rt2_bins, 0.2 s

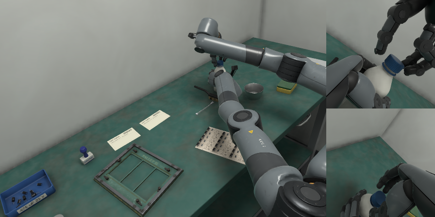R 728 -293 1062, -1 -1 -100, 16 -99 1, 43, tips 17 17 124, 26 77 125, 6 77 125, -13 41 66. L 736 -320 982, 36 -89 -26, -93 -38 1, 23, tips 18 -22 122, 25 -63 123, 6 -60 124, -15 -72 120. Camera 16 528 1607, 68 -44 -59, -62 -77 -14

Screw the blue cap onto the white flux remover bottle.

0 127 128 128 129 127 166 140 128 128 128 128 128 128 128 128 128 128 128 128 128 127 128 128 128 128 234 128 128 128 128 128 128 128 128 128 128 128 128
